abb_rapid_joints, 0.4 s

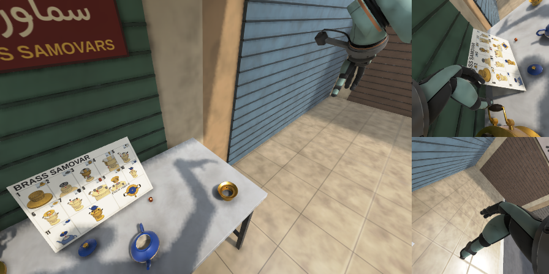R joints 124 80 -104 82 -137 114 -138, 521 -440 576, 0 0 -100, 50 -87 0, 81, tips 13 -10 103, 18 89 104, 3 90 105. L joints -1 81 6 72 128 -73 -27, 402 608 290, 0 0 -100, -93 37 0, 35, tips 13 -16 104, 20 -63 105, 5 -63 105. Torso joints 319. Base. Camera 112 -10 743, 80 -9 -60, -10 -99 1
T_ROB_R: MoveAbsJ [124.2,80.2,-104.2,82.4,-136.6,114.3,-138.2], vmax, fine, tool0;
T_ROB_R: g_MoveTo 80.6;
T_ROB_R: Set_thumb [12.6,-10.4,103.3];
T_ROB_R: Set_index [17.8,89.0,104.3];
T_ROB_R: Set_middle [3.4,89.6,105.3];
T_ROB_L: MoveAbsJ [-0.7,81.5,6.0,72.4,127.8,-73.2,-26.9], vmax, fine, tool0;
T_ROB_L: g_MoveTo 35.0;
T_ROB_L: Set_thumb [13.0,-15.7,104.2];
T_ROB_L: Set_index [20.5,-63.4,104.8];
T_ROB_L: Set_middle [5.3,-63.3,105.2];
Set_torso [318.8];
Set_base [0.0,0.0,0.0];

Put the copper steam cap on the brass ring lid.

T_ROB_R: MoveAbsJ [124.9,80.6,-104.3,83.4,-136.9,115.0,-138.0], vmax, fine, tool0;
T_ROB_R: Set_thumb [12.6,-10.3,103.3];
T_ROB_L: MoveAbsJ [-1.4,81.4,6.7,72.2,128.2,-73.3,-27.4], vmax, fine, tool0;
T_ROB_L: g_MoveTo 34.9;
T_ROB_L: Set_thumb [13.1,-15.4,104.3];
T_ROB_L: Set_index [20.5,-63.5,104.7];
Set_base [46.8,-66.1,-0.1];
